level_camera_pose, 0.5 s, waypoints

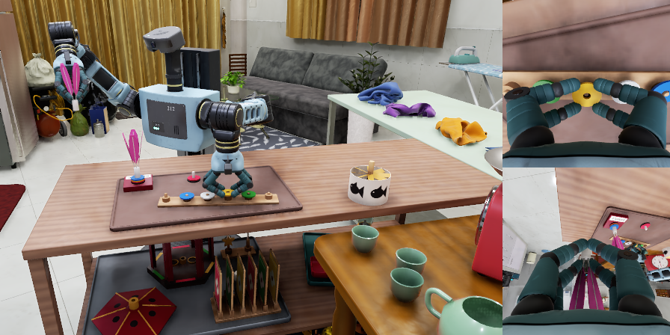R -522 250 1165, 27 79 -55, 90 0 44, 0, tips 19 -5 130, 19 8 130, -19 10 132, -19 -11 132. L -59 468 952, 0 100 0, -100 0 -7, 14, tips 19 16 109, 19 -15 108, -19 -14 109, -19 16 108. Base. Camera 1332, 0 37 93, 100 0 0
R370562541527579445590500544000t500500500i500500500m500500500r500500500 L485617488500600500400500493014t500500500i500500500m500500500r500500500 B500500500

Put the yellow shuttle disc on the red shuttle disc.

R369562542527579445590500544000t500503499i500497499m500493497r500508497 L481609494500600500400500493000t500499499i500503498m500503498r500497498
